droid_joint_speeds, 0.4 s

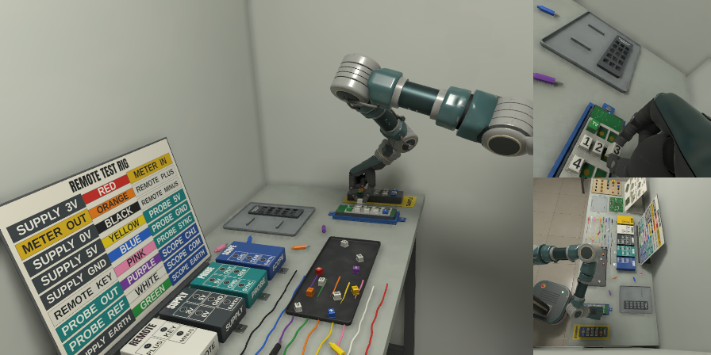R joints 145 65 71 118 -58 -76 -124, -61 -587 54, 13 -3 -99, 23 -97 6, 3, tips 16 34 124, 16 58 126, 7 45 63, -10 43 56, -22 42 51. Torso joints 631. Base. Camera 1039 26 561, -70 -64 -32, -64 76 -10

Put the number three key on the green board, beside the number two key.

[0.05, 0.16, -0.08, -0.14, -0.09, -0.21, 0.09, 1.00, 0.000, 0.000, 0.000, 0.000, 0.000, 0.000, 0.000, 0.000, 0.000, 0.000, 0.000, 0.000, 0.000, 0.000, 0.000, 0.000, 0.000, 0.000, 0.000]
